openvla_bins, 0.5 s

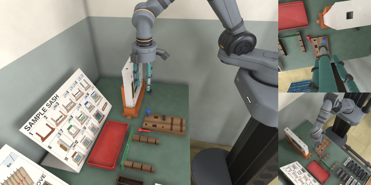R 28 -40 761, 4 76 64, -37 -59 72, 50. Base. Camera 1468, -3 -77 -64

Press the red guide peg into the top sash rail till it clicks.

108 219 151 128 123 122 100 128 128 128
